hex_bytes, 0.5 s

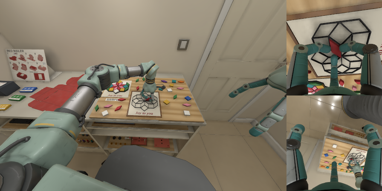R 337 226 170, 0 100 0, -96 0 27, 142, tips 0 -82 147, 71 41 147, -71 41 147. L 42 498 502, 0 100 0, 35 0 -94, 22, tips 0 22 133, 15 -9 132, -15 -9 132. Base. Camera 524, 0 68 73, 100 0 0

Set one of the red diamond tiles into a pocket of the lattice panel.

8008008008008008000008008008008008008008008008008758516F881880777EBD080087C8148787A98097897A9809800800800
